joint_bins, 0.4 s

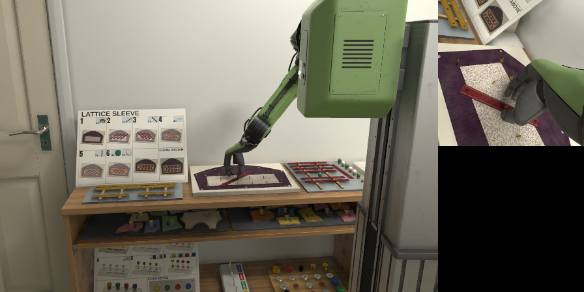R joints -54 74 100 -36 109, 265 -544 47, -1 -2 -100, 72 -69 0, 25, tips 15 27 124, 24 66 126, 6 67 126, -10 40 66. Torso joints 845. Base. Camera 279 847 548, 3 -96 -27, -100 -3 0

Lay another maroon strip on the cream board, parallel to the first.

113 161 122 130 173 64 128 128 128 128 128 128 128 128 128 128 128 128 128 128 128 128
